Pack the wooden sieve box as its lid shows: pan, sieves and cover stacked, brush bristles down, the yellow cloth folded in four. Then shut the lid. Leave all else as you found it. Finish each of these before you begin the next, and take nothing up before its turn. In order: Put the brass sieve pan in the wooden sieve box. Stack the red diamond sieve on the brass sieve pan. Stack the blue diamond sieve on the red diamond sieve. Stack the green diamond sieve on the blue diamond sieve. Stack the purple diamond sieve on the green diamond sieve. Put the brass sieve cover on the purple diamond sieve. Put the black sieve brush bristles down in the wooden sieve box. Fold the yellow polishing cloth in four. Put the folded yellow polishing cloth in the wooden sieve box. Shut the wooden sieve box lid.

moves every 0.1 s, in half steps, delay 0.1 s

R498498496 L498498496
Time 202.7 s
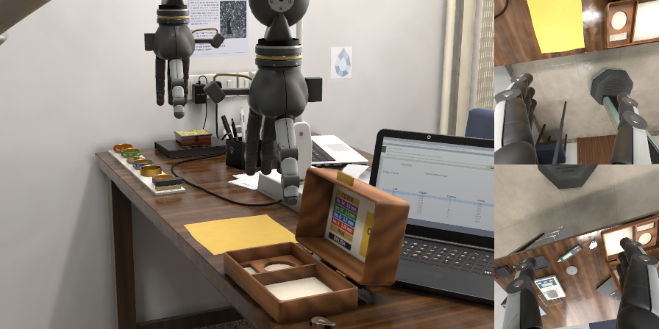C514 R508563491500600500483500599126t500425645i523574647m500574647r477574647e476476423 L465555601500600500517500401126t500576645i523426647m500426647r477426647e452467528

R498492496 L498492496
R499480497e500484504 L499478497e501484503
R498464499e501468506 L498462499e501466503
R497452498e501458503 L497452498e501458503
R495450497e501458503 L498450496e501458503
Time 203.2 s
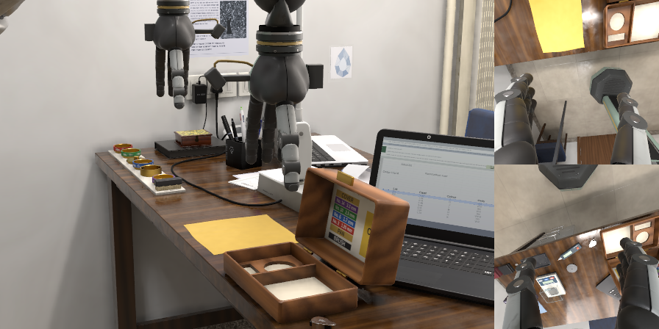C514 R508556491500600500483500599126t500425645i523574647m500574647r477574647e476469424 L465548601500600500517500401126t500576645i523426647m500426647r477426647e452461528

R498456496e501462503 L498456496e501460503
R499470497e504468505 L498468499e505468503
Le505486503
hold
L498500496
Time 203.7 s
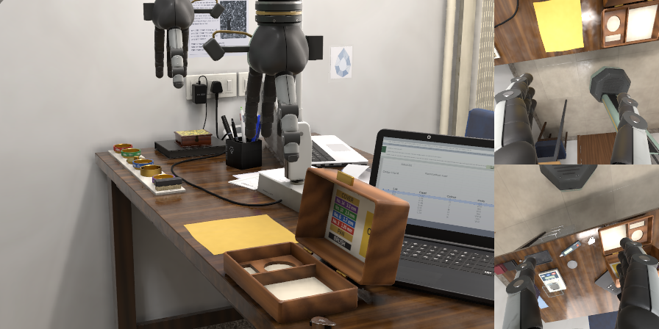C514 R508550491500600500483500599126t500425645i523574647m500574647r477574647e476462424 L465542601500600500517500401126t500576645i523426647m500426647r477426647e453454528

hold
hold
hold
Lr500495498
Lr500485492
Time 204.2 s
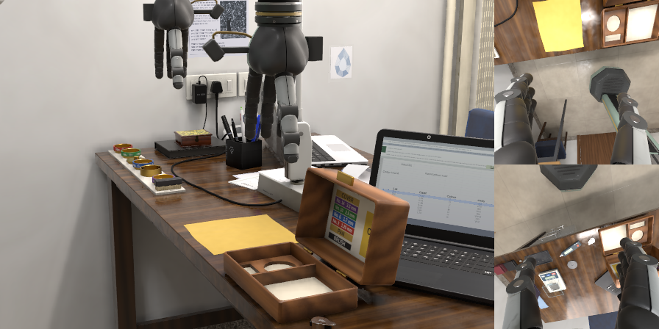C514 R508549491500600500483500599126t500425645i523574647m500574647r477574647e476462423 L465542601500600500517500401126t500576645i523426647m500426647r477426647e452454528

Lr500483491
Lr500477486
hold
Lr500489491
hold
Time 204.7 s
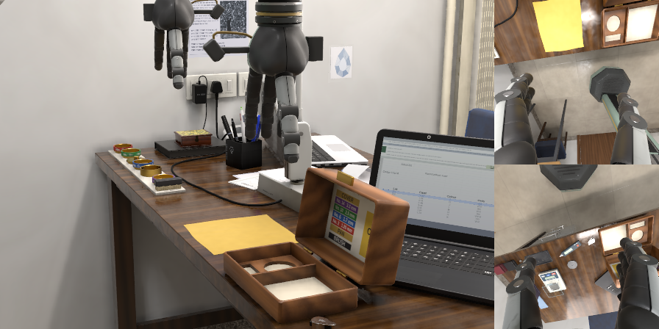C514 R508549491500600500483500599126t500425645i523574647m500574647r477574647e476462424 L465542601500600500517500401126t500576645i523426647m500426647r477400632e452454528

Lr500497497
Lr500498498
L498500503503498499500
L498504518504496500500
L496510536507494500500
L494516558512490500500r500498498
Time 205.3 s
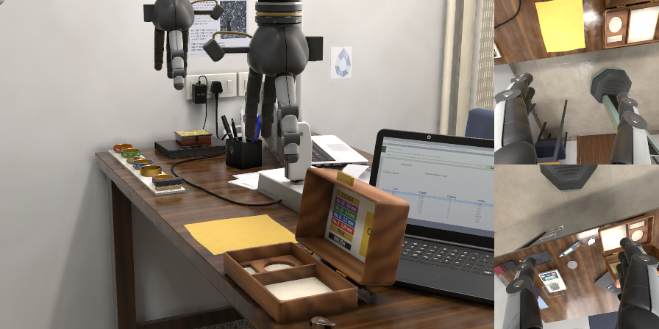C514 R508549491500600500483500599126t500425645i523574647m500574647r477574647e476462423 L465543602500600501518501402126t500576645i523426647m500426647r477402633e453455528

L490522579519488500500
L485524595523486501500e525546539
L478526612528484501500r500497498e525556547
L470526628532484502500e522564555
L461524646538486503500r500496497e520572558
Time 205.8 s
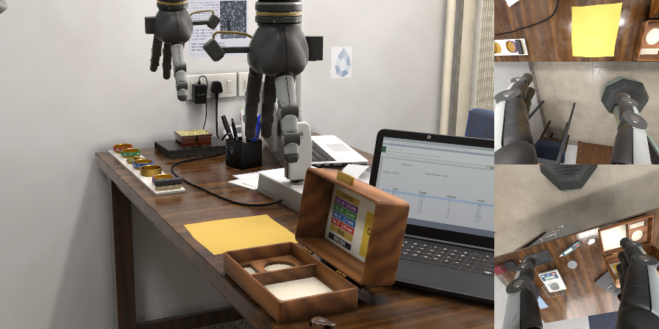C514 R508549491500600500483500599126t500425645i523574647m500574647r477574647e476462423 L462549626498598518530518406126t500576645i523426647m500426647r477404635e457464539

L452516657544488505500r500495496e518582561
L444510666548490507500e511588564
L440500668550496508500e502592568
L437488669552502512500e495602568
L437476666554508516500e486610570
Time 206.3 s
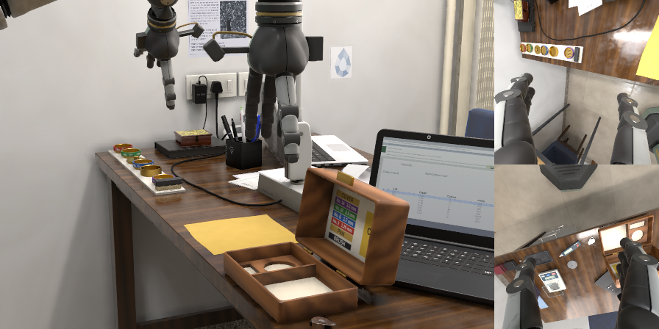C514 R508549491500600500483500599126t500425645i523574647m500574647r477574647e476462423 L450554670490584553537553423126t500576645i523426647m500426647r477398630e460485557

L446466655553516517500e476604563
L454460642551524521500e466604564
L466460628546532525500e455604559
L482462610540538526500e444596562
L495472589532540528500e437590554
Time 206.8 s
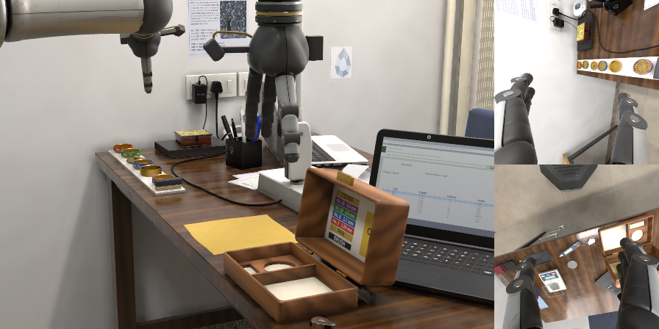C514 R508549491500600500483500599126t500425645i523574647m500574647r477574647e476462423 L436544715492547588509588453126t500576645i523426647m500426647r477397629e449517578

L506484573526544531500e431578548
L513500558519546533500e425568547
L515516540512546534500e425556542
L514530526505546534500e424546537
L509540515499542535500e424536534
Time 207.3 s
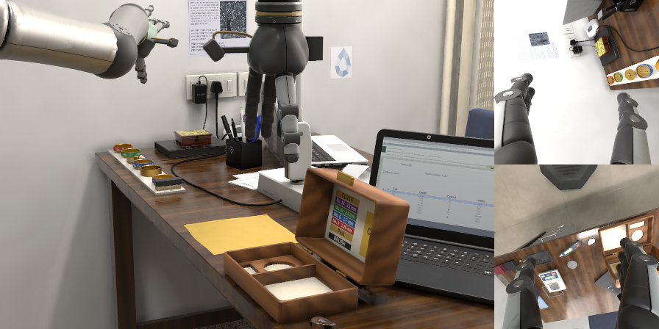C514 R508549491500600500483500599126t500425645i523574647m500574647r477574647e476462423 L439544731514533593472592471126t500576645i523426647m500426647r477397629e434531588

L502548504493538533500e428526530
L496554495491534530500e436518526
L489554491490528527500e444510521
L484548488489522524500e452504519
L483540486489518521500e459498516
